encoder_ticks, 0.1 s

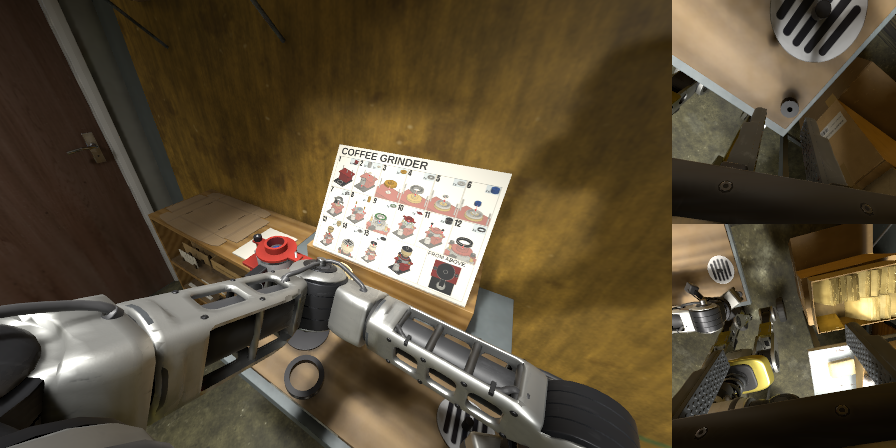R joints 169 48 -126 94 -40 116 -139, 301 -278 541, 0 0 -100, 0 -100 0, 110. L joints 63 -1 -89 100 63 -96 121, 287 -89 83, 0 1 -100, 38 -92 -1, 34. Torso joints 474. Base. Camera 117 45 548, 72 43 -54, 51 -86 0
3974,2596,610,3119,1588,3362,463,110,2760,2036,1037,3181,2767,952,3429,34,474,0,0,2048

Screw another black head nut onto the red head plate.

3974,2596,610,3119,1589,3362,463,110,2754,2021,1032,3164,2761,964,3412,34,474,0,0,2048
